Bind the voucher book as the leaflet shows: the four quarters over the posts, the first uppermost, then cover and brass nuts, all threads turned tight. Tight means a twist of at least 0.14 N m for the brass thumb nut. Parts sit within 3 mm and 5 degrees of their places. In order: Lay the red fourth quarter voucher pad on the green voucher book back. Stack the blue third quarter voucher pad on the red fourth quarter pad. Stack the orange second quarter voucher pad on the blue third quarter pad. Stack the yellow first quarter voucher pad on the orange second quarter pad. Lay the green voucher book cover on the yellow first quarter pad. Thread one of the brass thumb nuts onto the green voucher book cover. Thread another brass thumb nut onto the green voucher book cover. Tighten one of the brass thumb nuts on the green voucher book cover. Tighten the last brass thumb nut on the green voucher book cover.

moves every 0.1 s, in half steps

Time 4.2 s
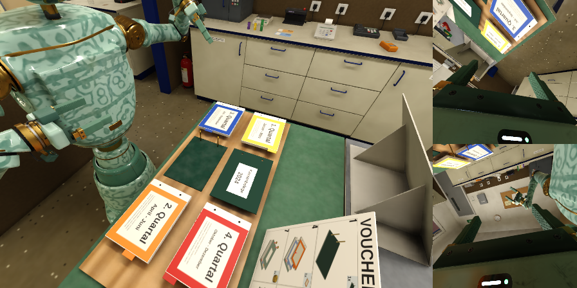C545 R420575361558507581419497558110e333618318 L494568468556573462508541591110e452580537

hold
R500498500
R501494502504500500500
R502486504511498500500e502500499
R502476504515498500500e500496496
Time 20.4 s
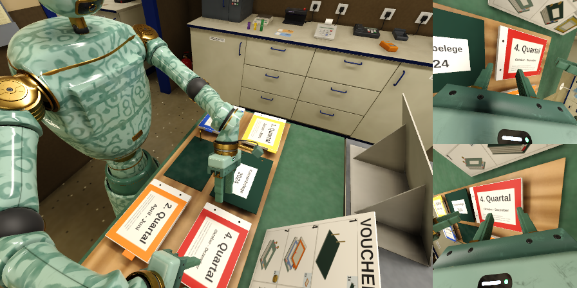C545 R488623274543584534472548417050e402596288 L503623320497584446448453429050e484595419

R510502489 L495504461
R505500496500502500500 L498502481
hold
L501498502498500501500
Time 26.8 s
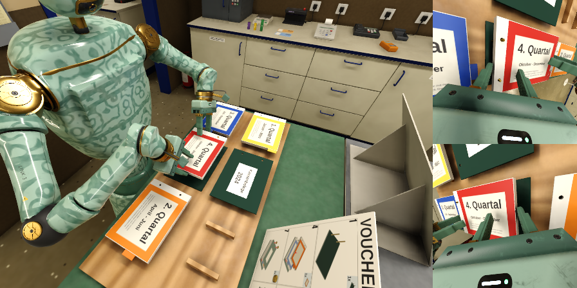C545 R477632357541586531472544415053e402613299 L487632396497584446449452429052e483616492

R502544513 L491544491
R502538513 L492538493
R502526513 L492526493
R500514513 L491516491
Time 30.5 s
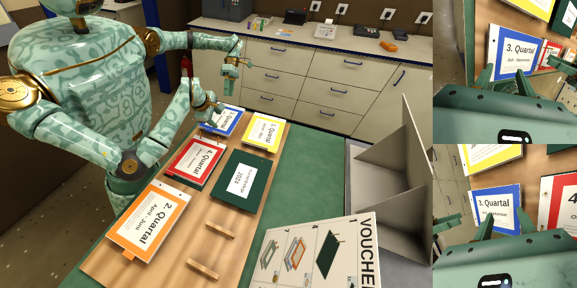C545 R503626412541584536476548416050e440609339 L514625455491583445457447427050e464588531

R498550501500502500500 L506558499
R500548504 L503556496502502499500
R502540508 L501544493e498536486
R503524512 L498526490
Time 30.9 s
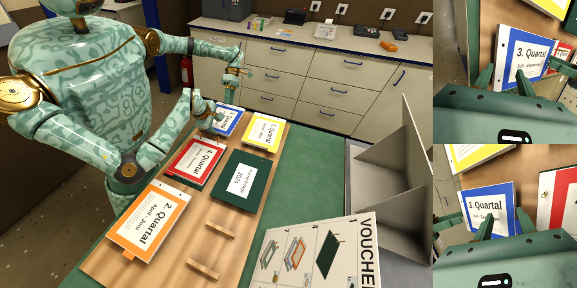C545 R503636413541584536475548416050e437614341 L515636454490584446455448427050e464595529

R506510513 L494512487
R502504510 L493502490
R502502510 L493500490
R502502510
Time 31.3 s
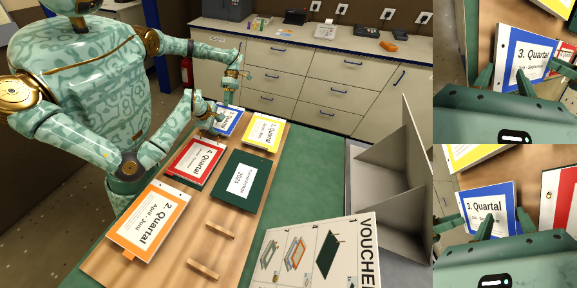C545 R504637414542584534475547415052e437614342 L514638453491584447455449426051e464597528

L496500491496502502500
hold
hold
R502494510 L495492489
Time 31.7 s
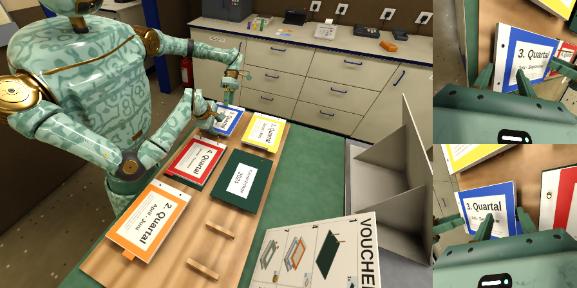C545 R504637414541585534474546415052e437614342 L514638453491585448455450426051e464596528

R502482508 L494480487
R497458504 L492460484
R491440495 L486442476
R483438477 L478440457
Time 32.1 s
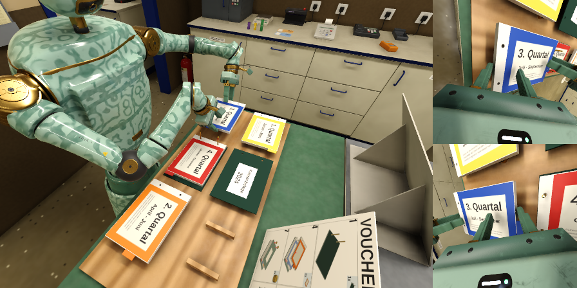C545 R503629411541585534474546415052e439611341 L513629450491585448455450426051e466592529

R475448457 L471450439
R470466437 L463468418e532524469
R463482422504500500500 L458484402e536548454
R457492414 L454494393e542554440
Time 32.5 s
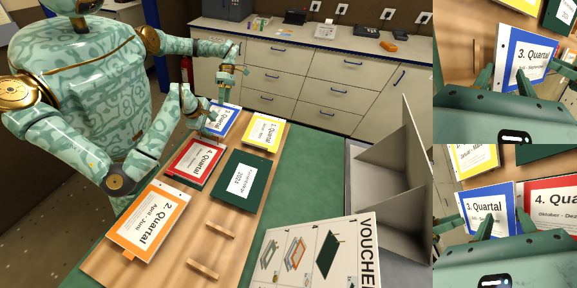C545 R496623395542585534474546415052e435609327 L507624434491585448455450426051e473594523

R455496410 L453496392e544552433
R458498411 L452498394e541550428
R459498413504500500500 L452498394493504503500e539546419
R456498412 L452500394e539542413
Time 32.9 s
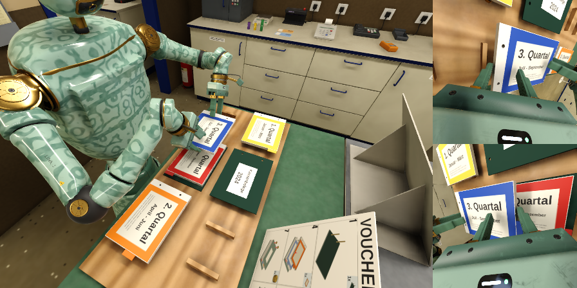C545 R487623374542584534473547416052e422610310 L498624413491585448454450427051e482603508

R459500418 L454500398e533538411
R464502429504500498500 L459502409e525532417
R471504443 L465502426e516526431
R479504466 L473502447e507520450
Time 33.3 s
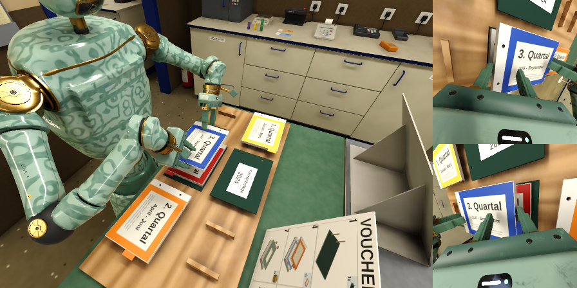C545 R479624358542584533473547416052e408610299 L491625396490584447454449427051e488609492

R489502485 L482502467496502502500
R496500500 L489500481
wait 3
L493498494
R499498512
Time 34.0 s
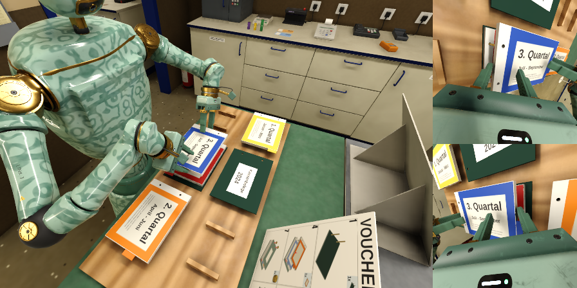C545 R478625355542585533473546416052e404610297 L490625394490585448453450427051e489610488

L493500494
R498500514506498499500 L493502494
R500504513 L493506494
R500508513 L493508494
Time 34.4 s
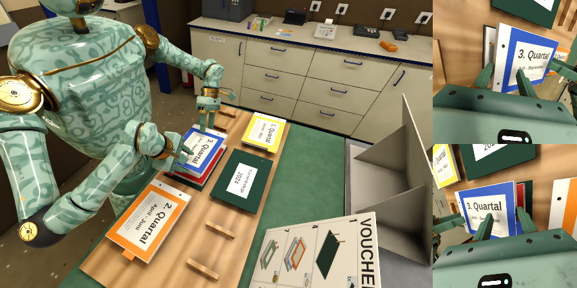C545 R478626356542584533473547416052e404611297 L490626394490585448453450427051e488611489

R499506512 L493508494
R499504512 L492506493
R501500511
hold
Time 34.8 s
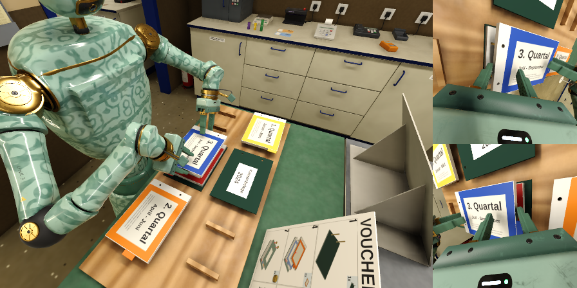C545 R478628356542584533473547416052e403612298 L489628394490585448453450427051e488612489

hold
R501508511e497516512 L495510494
R501522511 L495524494
R501536511 L493538494
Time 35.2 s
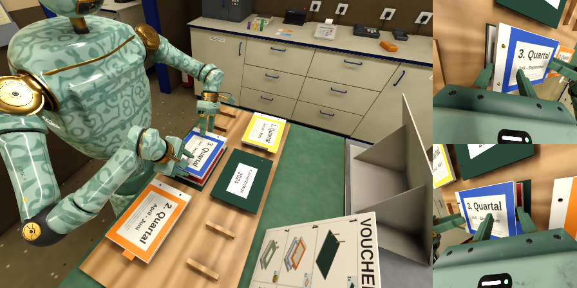C545 R478631356542584534473547416052e402614299 L489631394490585448453450427051e486613489

R501542511 L495544494
R499534512 L495534494
R499520512 L493520494e483520497
Le488514494
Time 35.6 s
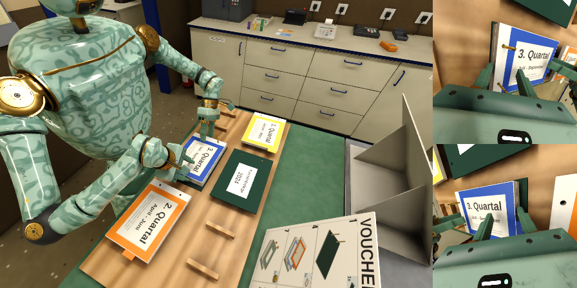C545 R478638356542584534473547416052e399618301 L489638395490584447453449427051e483617490

R501500511 L494502492
hold
hold
R500496509 L496500495
R498496505 L496498497
